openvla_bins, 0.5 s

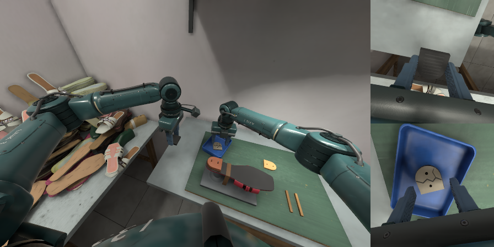R 183 99 656, -1 76 64, 99 11 -12, 57. L -48 58 506, 0 77 63, -35 59 -73, 46. Base. Camera 552, 0 -77 -64

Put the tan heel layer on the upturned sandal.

160 128 106 128 183 173 154 128 128 128 128 128 128 82 128 128 128
